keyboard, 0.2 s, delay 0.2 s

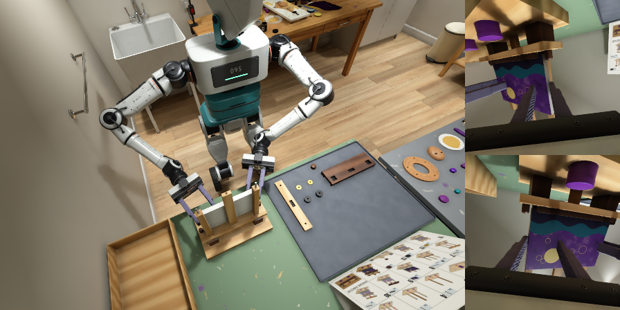R -153 745 284, 63 -1 -78, 78 0 63, 69. L 16 744 355, -20 0 -98, 98 -1 -20, 32. Base. Camera 906, -7 81 59, 100 8 0

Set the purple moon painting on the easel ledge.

R> f3 x2 L> f3 x2
